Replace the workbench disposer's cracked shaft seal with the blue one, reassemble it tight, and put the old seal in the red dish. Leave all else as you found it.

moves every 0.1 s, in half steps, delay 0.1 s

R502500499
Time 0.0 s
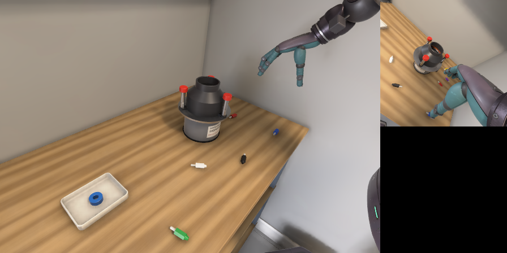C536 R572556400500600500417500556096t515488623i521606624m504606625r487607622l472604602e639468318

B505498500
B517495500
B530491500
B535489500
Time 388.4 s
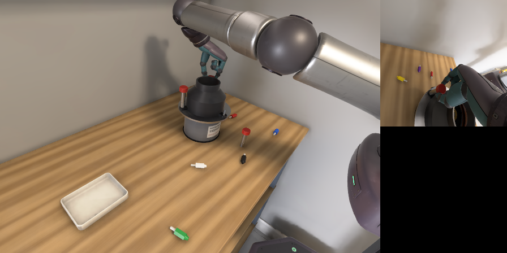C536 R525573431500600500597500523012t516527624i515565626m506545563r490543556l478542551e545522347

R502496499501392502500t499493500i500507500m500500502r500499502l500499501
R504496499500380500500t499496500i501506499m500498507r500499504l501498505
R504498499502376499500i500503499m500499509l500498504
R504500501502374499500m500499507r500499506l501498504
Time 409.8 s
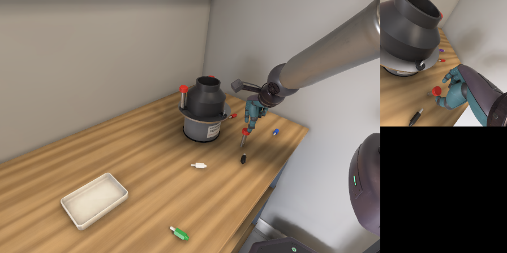C536 R557596393500600500506500600024t515520624i515574625m506544574r490541566l479539560e569486300

R501532498
R502530499
R502520499
hold
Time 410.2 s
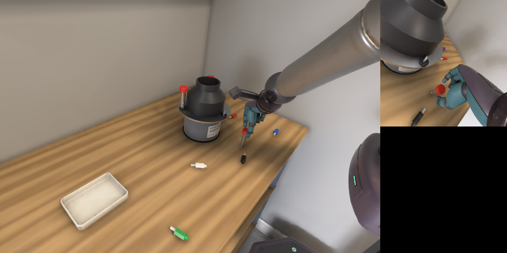C536 R556602392500600500506500600024t515520624i515574625m506544574r490541566l479539560e566488302

hold
hold
Rt501506500i500495500
Rt500512500i500489500
Rt500512500i500489500
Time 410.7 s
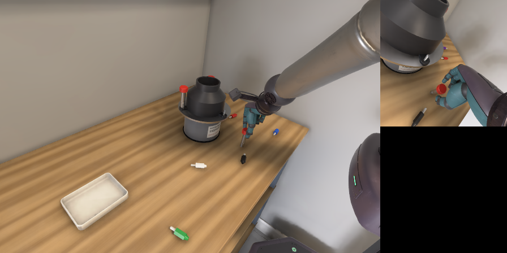C536 R556602392500600500506500600021t515522624i515572625m506544574r490541566l479539560e565488303

Ri500491500
Rt501504499i501496499m500500499
Rt502510496i502490496m500500497r500500497l500500498
Rt502516494i503484494
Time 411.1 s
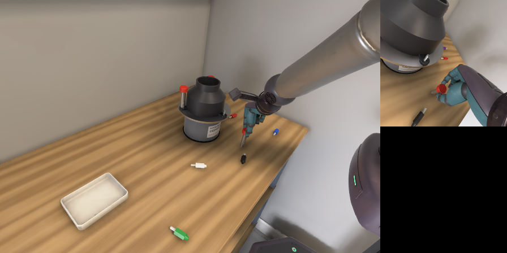C536 R556602392500600500506500600012t515528625i515566626m506544574r490541566l479539560e565488303

Ri502485495m500500497l501500497
R502494501t501517495i502484495m500500497r500500497l501501497
R502474501m500500497
R498448501501494502500m500500497r500500497l500500498
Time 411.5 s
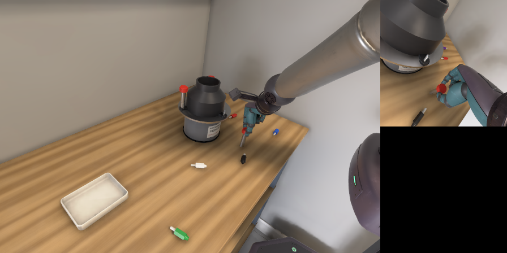C536 R556602392500600500506500600010t516529624i515565625m506544570r490541562l479540556e565488303

R488420503500466500500m500500497r500500497l500500498
R477404506500438500500
R475414508500426500500m500500497r500501497l500501498
R481436507500430500500
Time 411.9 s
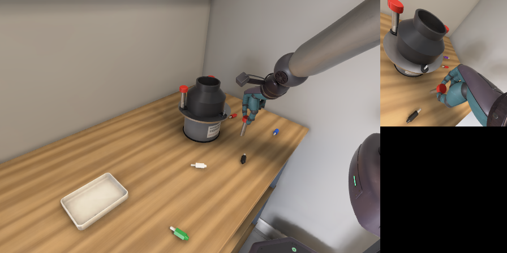C536 R553588393500600500482500598010t515529624i515565625m507544566r490540559l479540554e577477305

R483452505500434500500m500500497l500501498e616432596
R483460505500438500500m500501498r499501498e609448594
R486466504501448502500e594464583
R493472504501458502500e577476567
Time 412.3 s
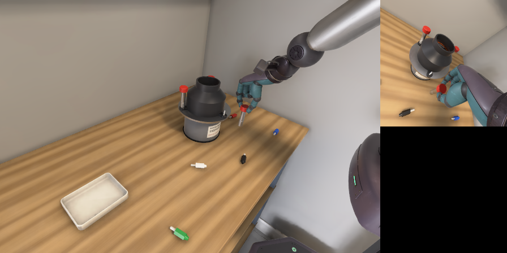C536 R550580394501600500445501583011t515529624i515565625m507544563r490542557l479541552e598463322

R494478502501464502500
R494480502500466500500
R494482502500468500500
R494482502500468500500e537498530
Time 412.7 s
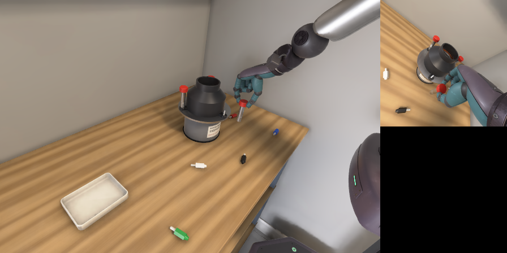C536 R548576394500600500427500569011t515529624i515565625m507545563r490542556l478541551e610459333

R494480502498466501500e529500524
R490476501498450501500e523500525
R486468504501432502500e514502529
R483464505501416502500e506504540
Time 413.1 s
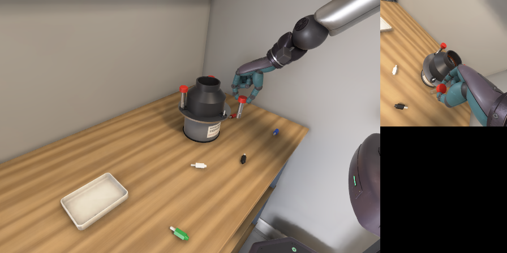C536 R547572394501600500412501548011t515529624i515565625m507545563r490542556l478541551e616459338

R479458506501400502500e495510553
R475458507500388500500
R475456508500380500500
R475458508500378500500
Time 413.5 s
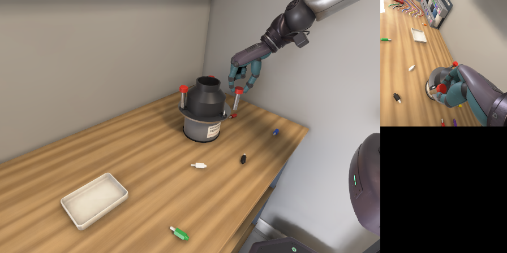C536 R542565395500600501401500488011t515529624i515565625m507545563r490542556l478541551e616460347

R477462508498376501500
R477470506499380498500
R481496507499398498500
R486522504499422498500
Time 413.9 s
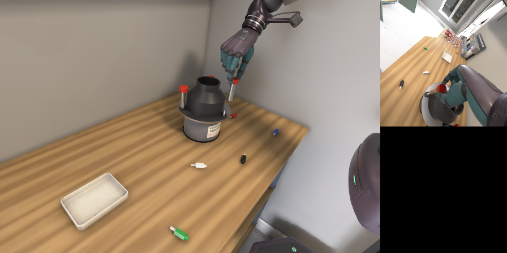C536 R537558397499600501436500423011t515529624i515565625m507545563r490542556l478541551e609467362

R494544502499454498500
R498550499
R501536498500494500500
hold
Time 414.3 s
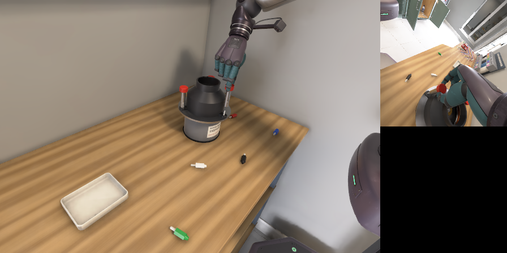C536 R535566397500600500459500409011t515529624i515565625m507545563r490542556l478541551e602474371

R502502499
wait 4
R501498498
hold
hold
R501504496
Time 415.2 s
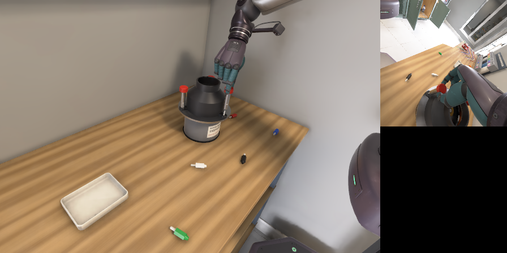C536 R535567397500600500459500409011t515529624i515565625m507545563r490542556l478541551e601474372

R499512496
R499516496
R502518499
R504520499t500516495r500501499l500501499
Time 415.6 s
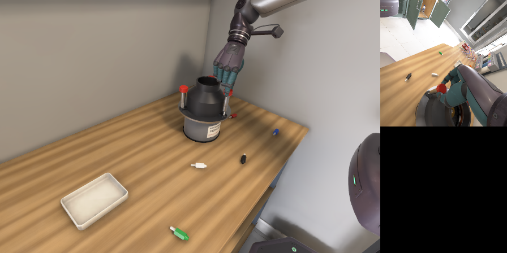C536 R535569397500600500459500409011t515529624i515565625m507545563r490542556l478541551e601475372

R504520499
R502514499
R502506499
hold
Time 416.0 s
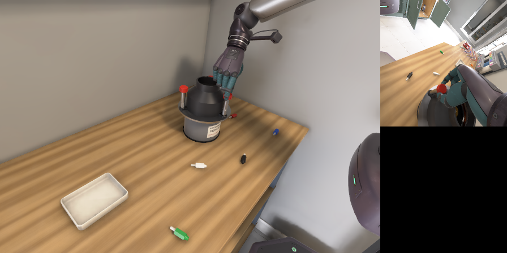C536 R535572397500600500459500409011t515529624i515565625m507545563r490543555l478542550e600476374

hold
R501500498500512500500
R501500498500528500500
R501500498500562500500
R499500498500592500500
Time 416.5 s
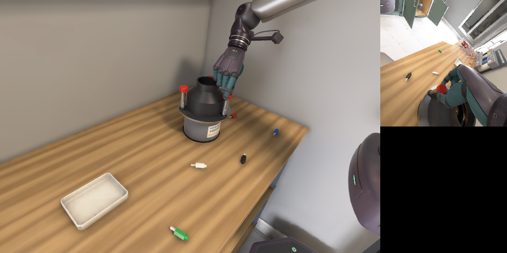C536 R535572397500600500453500412011t514529624i515565625m507545563r490543555l478542550e601475373

R499500498501614502500e535452429
R502500499501620502500
R502500499501622502500
R502500499500620500500t503517495i502486496
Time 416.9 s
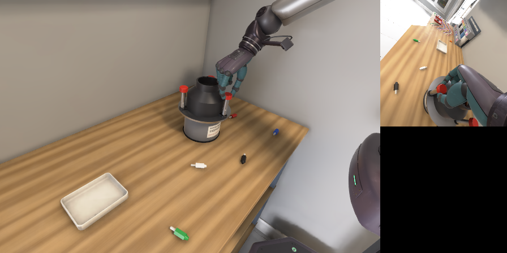C536 R535572397500600500410500456011t514528624i516564625m507545563r490543555l478542550e607467362

R502500499500612500500
R504502499500602500500
R502502499502588499500
R501500498502572499500
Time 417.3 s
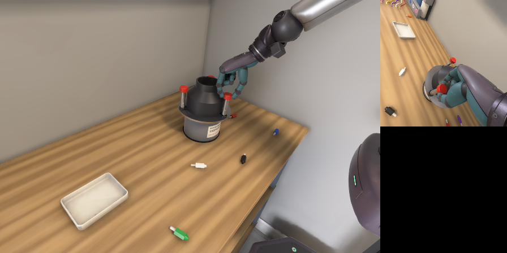C536 R535572397500600499403500524011t514529624i515565625m507545563r490543555l478542550e610462348

R501500498502556499500
R502502499500548500500
R502502499500546500500e457504439
R502502499502548499500
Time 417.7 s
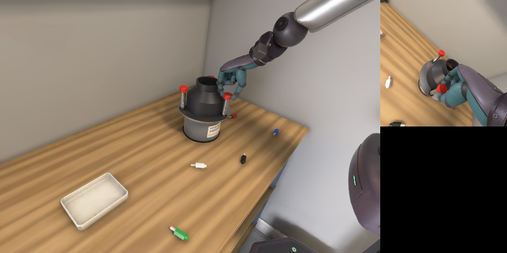C536 R535572397500600500420500560011t514529624i515565625m507545563r490543555l478542550e606461338

R502502499501550498500e442516420
R502500499501552498500t504517496
R502500499499556498500e434532414
R504500499501558498500
